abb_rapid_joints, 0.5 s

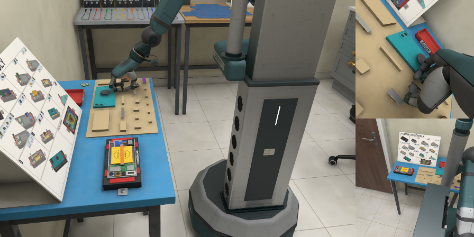R joints -97 41 107 -6 -5, -25 581 8, 5 2 -100, -19 98 1, 5, tips 18 33 106, 18 61 108, 6 44 74. Torso joints 600. Base. Camera -1090 515 542, 84 -12 -53, -12 -99 3
MoveAbsJ [-97.1,40.8,107.0,-5.7,-4.8], vmax, fine, tool0;
g_MoveTo 4.8;
Set_thumb [17.5,32.7,106.0];
Set_index [18.2,61.3,107.7];
Set_middle [6.5,43.7,74.2];
Set_torso [599.6];
Set_base [0.0,0.0,0.0];

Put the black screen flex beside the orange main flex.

MoveAbsJ [-97.1,40.9,106.9,-5.7,-4.8], vmax, fine, tool0;
g_MoveTo 0.0;
Set_thumb [17.5,37.7,106.0];
Set_index [19.3,52.9,107.9];
Set_middle [6.4,43.9,74.3];
